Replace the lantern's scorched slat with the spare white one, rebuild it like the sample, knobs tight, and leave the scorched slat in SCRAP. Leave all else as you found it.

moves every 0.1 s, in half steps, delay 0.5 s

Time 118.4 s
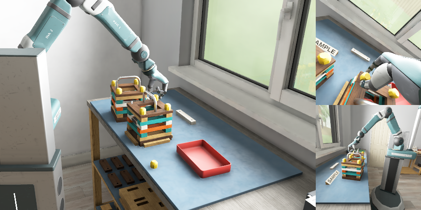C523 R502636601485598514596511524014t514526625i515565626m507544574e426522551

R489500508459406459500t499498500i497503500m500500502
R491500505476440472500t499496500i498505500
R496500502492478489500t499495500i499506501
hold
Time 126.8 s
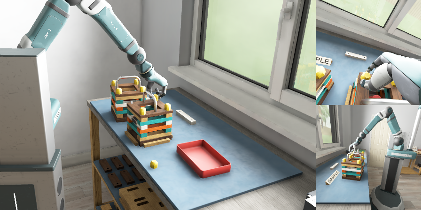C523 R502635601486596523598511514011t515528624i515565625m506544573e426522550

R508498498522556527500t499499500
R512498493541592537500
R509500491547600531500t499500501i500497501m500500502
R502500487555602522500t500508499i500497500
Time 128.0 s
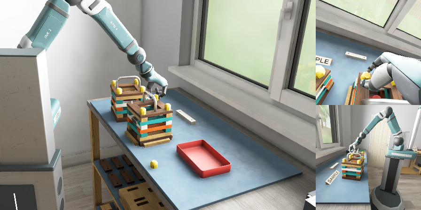C523 R502635601486596523598511514011t515528624i516564625m507544572e426522550

R508498498523556526500
R511500494541594537500t499500500i500501500
R508500489548602533500i500498501m500500503
R501500486554600523500t501507499i501497500
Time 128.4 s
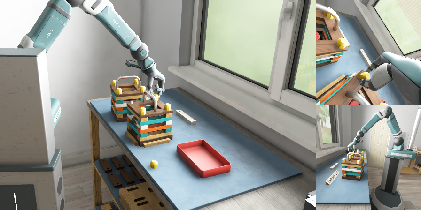C523 R502635601505598480568511572011t516528624i516563624m507544569e426522553

R499500487551586513500t503523493i503481494m500499500
R501500497510518501500t504537485i505468485m500500497
R502498508466442491500t505539482i506464481
R501498513446406481500t505539482i506463481m500500497
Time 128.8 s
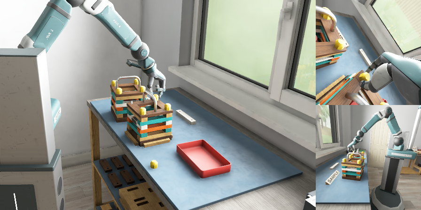C523 R502635601494599490582511557016t515524624i515566624m507544571e426523552

R496498514449398473500t504531488i503472487
R491500509453398464500t501511497i501490497m500499500
R490500508461412462500t500499499i500502500m500500502
R499500503492480493500i499503500
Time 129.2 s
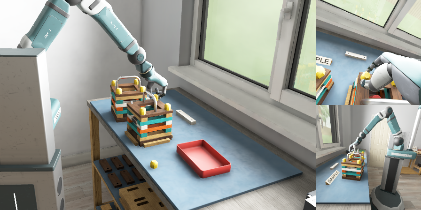C523 R502635601486596523598511514011t515528623i517564625m507543572e426522550

R507498496523556526500
R511498492541594537500t499501500
R509500491547602531500t500499501i498498501m499500503
R502500487554600523500t502506500i499497500
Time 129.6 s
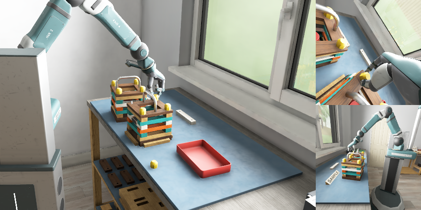C523 R502635601505598481568511572011t515527624i518563624m507543569e425522553

R499502487551586513500t503523494i501482494m500500499
R500500496510518501500t505536485i505468484m500500497
R502498508466442491500t505539482i506465481
R501498513446406481500t505540481i507463480m500500497
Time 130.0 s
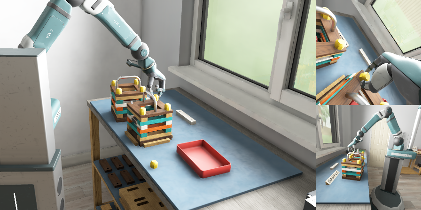C523 R502635601493599490582511557015t514525623i517566624m507544571e426523552

R496498514449398473500t504531488i504471487
R492500511453398464500t501511497i501490497m501500500
R490500508463412461500t500499499i500502500m500500502
R497500504492480490500t500499499i500503500
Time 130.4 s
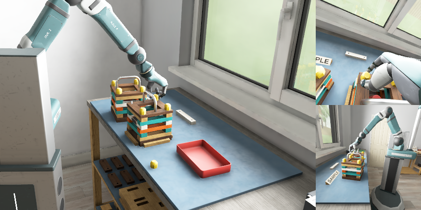C523 R502635601486596523598511514010t515528624i516564625m506544572e426522550

R506498499522556527500
R512498493542594539500
R509500491548602533500t500499501i499498501m500500503
R502500487555600522500t501506500i500497500
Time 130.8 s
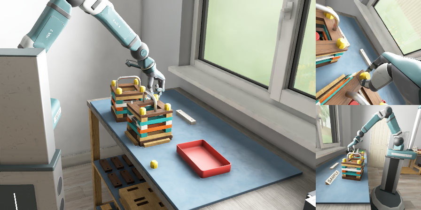C523 R502635601505598480568511572011t515527624i516563624m506544569e426523553

R499500487552586512500t502523494i502482494m500500499
R500500496511518503500t504537485i505469485m500500497
R502498508464444492500t505539482i506465481
R500498512446406481500t505539482i506463481m500500497
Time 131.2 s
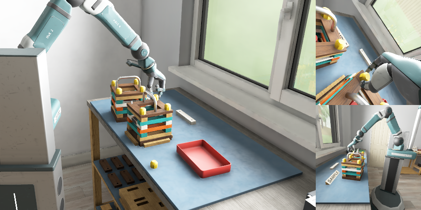C523 R502635601493599490582511557015t515524623i516566624m506544571e426523552

R497498511449398473500t503531488i504472488
R491500509453396464500t501511497i501490497m500500501
R490500508459404459500t499499500i499502500
R493500504475440471500t500499500i499503500
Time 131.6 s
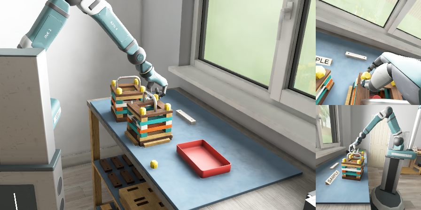C523 R502635601486596523598511514010t515528624i516564624m506544571e426522550

hold
Rt499501499
hold
R501500502502506504500
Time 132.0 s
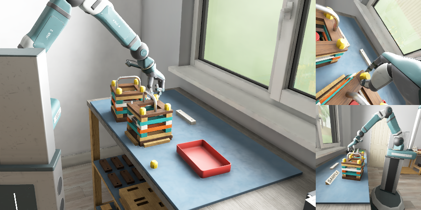C523 R502635601505598481568511572011t515527624i517563624m506544569e425522553

R506498499516540521500
R511498494532578537500i500499500
R511498492542596539500
R509500491549602530500t500499501i499498501m500500503
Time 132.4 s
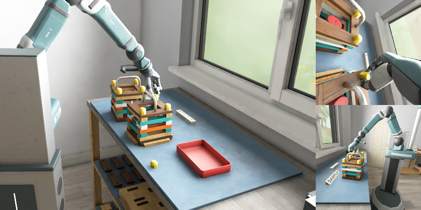C523 R502635601523594474549512586015t516525624i516566624m506544571e424522553

R502500487555602522500t501506499i500497499
R499500487551586513500t503523494i502482494m499500500
R500500496510516501500t504537485i505468485m500500497
R502498508466442491500t505538482i506465481
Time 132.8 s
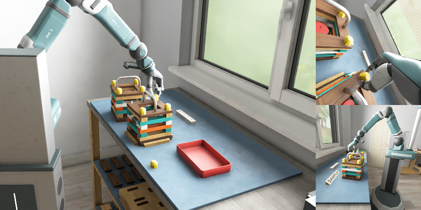C523 R502635601503598482571511570015t515525624i516566624m506544571e426523553

R501498513446406481500t505539482i507463481m500500497
R498498513449398473500t504530488i504471487m500500498
R492498511453398464500t501511497i501490497m500500501
R490500508464412463500t500500499i501502500
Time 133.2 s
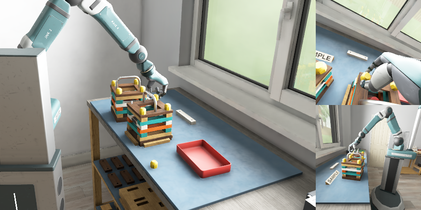C523 R502635601486596525599512511012t515527624i516564624m506543573e425521550

R498500501492482490500t499499499i500503500
R507498496523556526500
R511498494541594537500t499501500
R509500491547602531500t501506500i500498500m500500503
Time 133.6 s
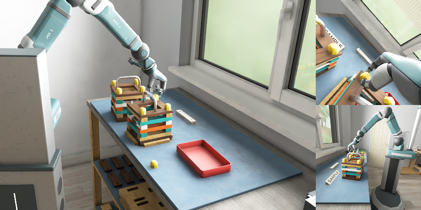C523 R502635601495599488580511559010t515528624i516563624m506544569e426523552

R502500487554600523500t503523494i502482494m500500501
R500500488551586513500t505537485i505469486m500500497
R503500496510518501500t506540482i506465482m500500497
R502498508466444491500t506539482i506464482m500500497
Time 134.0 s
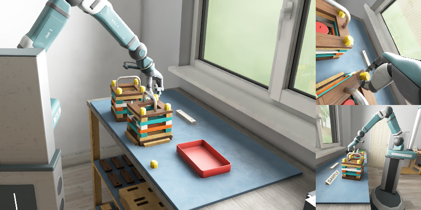C523 R502635601503598482571511570014t515525623i516566624m506543571e426522553

R501498513446406481500m500500497
R496498514449396473500t504531488i505473488m500500498
R490500510453396464500t501512497i500491497m500500501
R490500508463412461500t500499500i499502500
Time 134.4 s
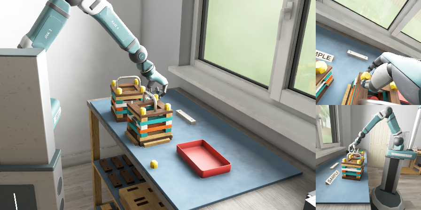C523 R502635601486596525599512511011t514528624i516564624m506543572e425522550

R499498503492480490500t500498500i500503500
R508498498522556527500i500502500
R510500492542594539500
R508500489547602531500t501501500i500498501m500500505
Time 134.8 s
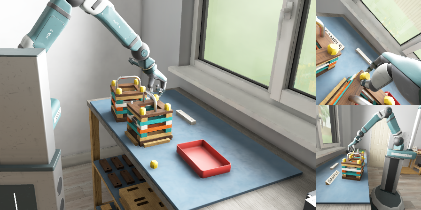C523 R502635601495599489580511559011t514528624i517563624m507543568e426523552

R502500487555602522500t501508499i500497500
R500502488551586513500t503525493i503482494m500500501
R500500496510516501500t505538484i506468485m500500497
R502498508466444491500t506540481i507465482
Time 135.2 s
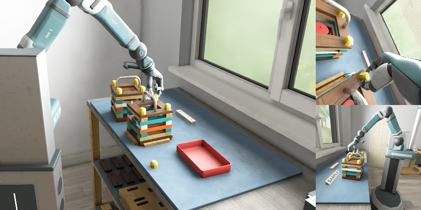C523 R502635601503598482570511570015t514525624i516566624m507543569e426523553

R501498513446406481500t506540481i507463481m500500497
R498498513447398474500t503531488i505472488
R492500511453398464500t501511497i502490497m500500501
R490500508463412461500t499499499i499502500
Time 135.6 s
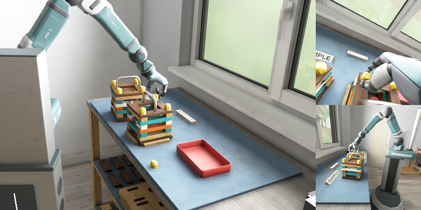C523 R502635601486596525599511511012t514527624i516565624m507543573e425521550

R499500503492480490500t499499499i498503500
R508498498522556527500i499502500
R511498494541592537500
R509498491547602531500t501500501i500498501m499500503
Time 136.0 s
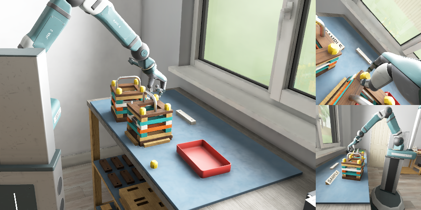C523 R502635601495599489580511559010t515528624i516563624m507543569e426523552

R502500487554602523500t502507499i501497500
R499502487551586513500t503523494i503481494m499500500
R500500496510518501500t505537485i506468485m500500497
R502498508466444491500t505539482i506465481
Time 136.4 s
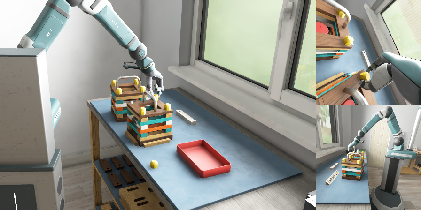C523 R502635601503598482571511570014t514525624i515566624m507543571e426523553

R501498513446406481500t505540481i507463480m501500497
R496498514449398473500t504531488i505471488m500500498
R492500511453398464500t501511497i501490497m500500501
R490500508463412461500t500499499i499502500
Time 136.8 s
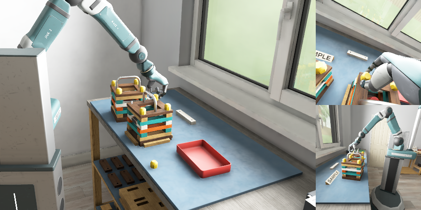C523 R502635601486596525599512511012t514527624i516565625m506543573e425521550

R497500504492480490500t500498500i499503500
R508498498522556527500
R512498493542594539500
R508500489548602533500i500497501m500500504
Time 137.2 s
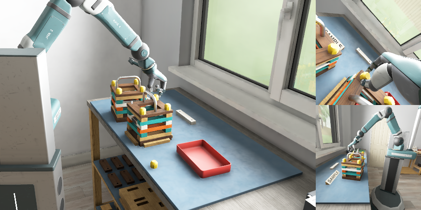C523 R502635601495599489580511559010t514528624i516563624m507543569e426523552

R502500487555600522500t501509499i500497500m500500503
R499502487551586513500t503525493i503481494m500501500
R500500496511518503500t505538484i506468484m500500497
R502498508466444491500t505540481i506464481m500500497
